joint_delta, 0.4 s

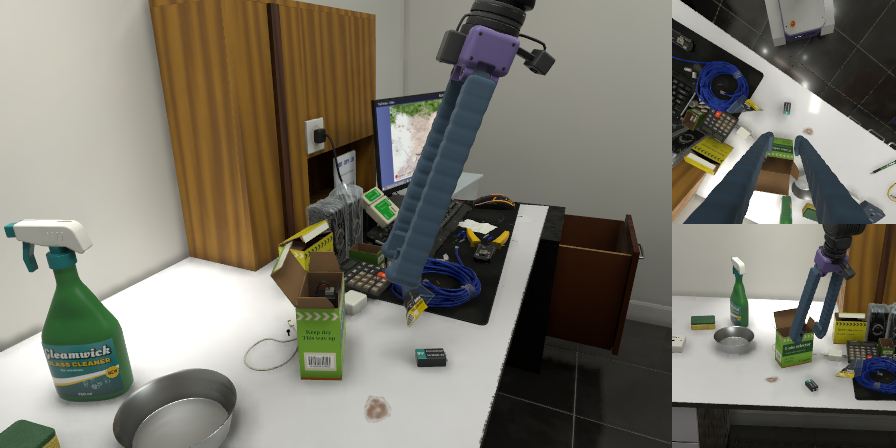R joints 17 33 117 -1 11 1, 732 -221 184, 31 -10 -95, 31 95 0, 55. Torso joints 205. Camera 980 312 449, -26 -90 -34, -96 28 -3

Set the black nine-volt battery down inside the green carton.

R503543655494227494500
